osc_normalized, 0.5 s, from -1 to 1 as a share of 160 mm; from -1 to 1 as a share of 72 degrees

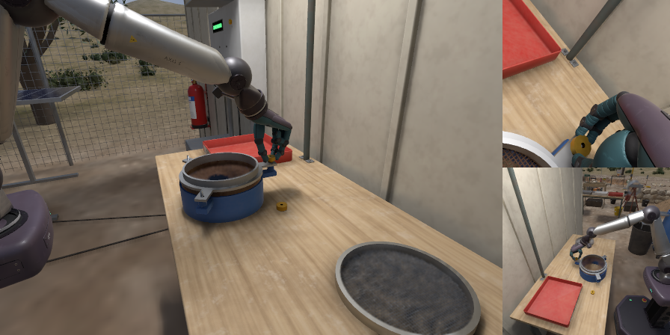R 664 -122 904, -1 -2 -100, 99 10 -1, 18, tips 14 30 123, 24 63 125, 6 62 125, -10 42 56, -22 41 51. Base. Camera 243 -674 1162, 50 77 -39, 83 -56 -4

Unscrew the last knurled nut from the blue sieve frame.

[0.000, -0.008, 0.005, 0.005, 0.000, 0.805, 0.94, 0.000, 0.000, 0.000, 0.000, 0.000, 0.000, 0.000, 0.000, 0.000, 0.000, 0.000, 0.000, 0.000, 0.000, 0.000, 0.000, 0.000, 0.000]
